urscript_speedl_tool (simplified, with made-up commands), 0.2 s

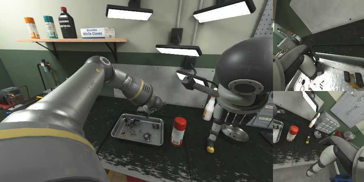R 216 208 215, 0 100 0, 77 0 64, 81, tips 13 -10 103, 18 89 104, 3 90 105, -11 90 102, -24 88 86. L 54 447 574, 4 99 14, 58 9 -81, 4, tips 14 -27 90, 15 -52 91, 5 -37 62, -8 -34 55, -18 -33 50. Camera 532, 0 42 91, 100 0 0

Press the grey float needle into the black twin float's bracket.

right: speedl(in_tool([0.000, 0.000, 0.000, 0.00, 0.00, 0.00]), a=5)
right: rq_move(0)
right: set_thumb([0.000, 0.000, 0.000])
right: set_index([0.000, 0.000, 0.000])
right: set_middle([0.000, 0.000, 0.000])
right: set_ring([0.000, 0.000, 0.000])
right: set_little([0.000, 0.000, 0.000])
left: speedl(in_tool([0.034, 0.007, 0.137, 0.03, -0.02, -0.45]), a=5)
left: rq_move(242)
left: set_thumb([0.000, 0.000, 0.000])
left: set_index([0.000, 0.000, 0.000])
left: set_middle([0.000, 0.000, 0.000])
left: set_ring([0.000, 0.000, 0.000])
left: set_little([0.000, 0.000, 0.000])
